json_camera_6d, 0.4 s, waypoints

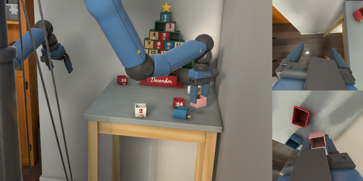R 252 34 1410, -3 95 30, 83 -14 55, 48. L -350 -103 1621, 16 70 70, 92 14 -36, 94. Base. Camera 1259, 4 -95 -30
{"right": {"position": [0.252, 0.034, 1.410], "rotation": [-0.564, -0.264, 0.783, 0.825, -0.144, 0.546], "gripper": 0.048}, "left": {"position": [-0.350, -0.103, 1.621], "rotation": [0.351, -0.701, 0.621, 0.922, 0.144, -0.358], "gripper": 0.094}, "base": [0.000, 0.000, 0.000]}

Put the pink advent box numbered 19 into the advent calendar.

{"right": {"position": [0.203, -0.015, 1.458], "rotation": [-0.272, -0.295, 0.916, 0.962, -0.047, 0.270], "gripper": 0.044}, "left": {"position": [-0.350, -0.103, 1.621], "rotation": [0.351, -0.699, 0.623, 0.922, 0.143, -0.359], "gripper": 0.094}, "base": [0.000, 0.000, 0.000]}
